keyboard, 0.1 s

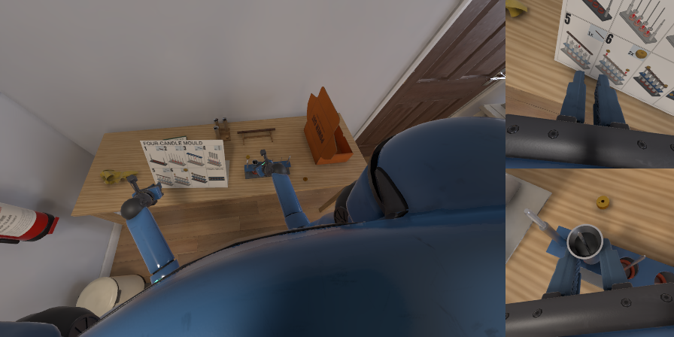R 20 838 493, -43 71 55, 79 0 61, 27. L -450 725 313, -21 71 67, 96 0 30, 16. Base. Camera 1739, 0 87 49, 100 0 0

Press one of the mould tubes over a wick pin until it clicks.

R> f2 z15
